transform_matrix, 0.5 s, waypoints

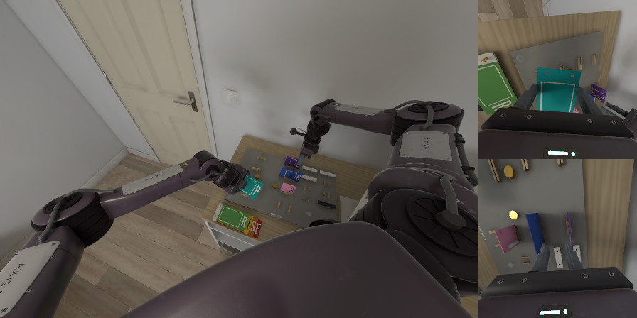R 433 -532 116, -4 10 -99, 63 -77 -10, 32. L 438 -206 139, 21 -44 -87, 40 -77 49, 79. Base. Head -26 52. Camera 126 -38 754, 56 -27 -79, -44 -90 0
right matrix: 0.776 0.630 -0.037 0.433 0.630 -0.770 0.104 -0.532 0.037 -0.104 -0.994 0.116; gripper: 0.032
left matrix: 0.891 0.403 0.211 0.438 0.455 -0.772 -0.444 -0.206 -0.016 0.491 -0.871 0.139; gripper: 0.079
base: 0.000 0.000 0.000
head: -0.450 0.899

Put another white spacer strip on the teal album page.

right matrix: 0.719 0.695 0.001 0.387 0.695 -0.719 0.004 -0.550 0.003 -0.002 -1.000 0.055
left matrix: 0.764 0.643 0.052 0.367 0.645 -0.761 -0.073 -0.135 -0.008 0.089 -0.996 0.099; gripper: 0.069
